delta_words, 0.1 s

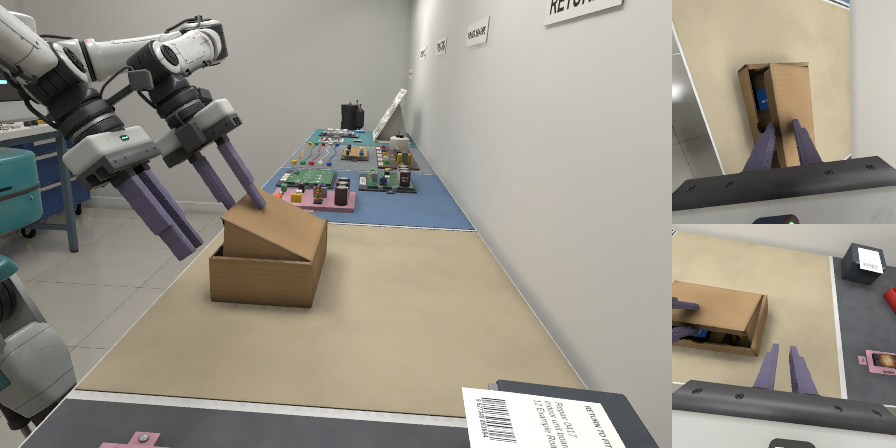R -186 221 609, 60 80 -5, -7 0 -100, 20. L -136 216 783, 55 83 -4, 83 -55 -6, 32. Base. Camera 332, 1 29 96, 100 -4 0

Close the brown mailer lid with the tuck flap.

R right 1 tipaway 0 L left 5 down 15 tipright 1 close 1 B500500500
